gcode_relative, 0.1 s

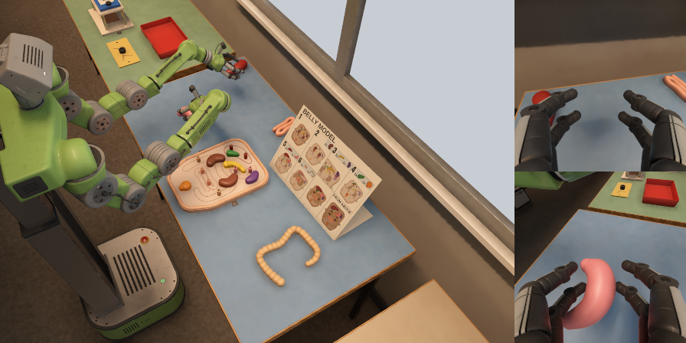R 529 208 123, -26 72 -65, 94 34 0, 63, tips 18 -40 147, 18 39 147, -18 29 148, -18 -29 148. L 821 326 142, 79 -16 -59, -20 -98 0, 66, tips 18 41 147, 18 -41 147, -18 -38 147, -18 37 147. Base. Camera 167 -1018 1316, 30 53 -79, 87 -49 0

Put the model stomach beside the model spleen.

T1 G91 G1 X13.3 Y-2.1 Z15.1 A0.3 B-0.2 C-6.8 S63.0
T2 G91 G1 X0.0 Y0.0 Z0.0 A0.0 B0.0 C0.0 S66.1
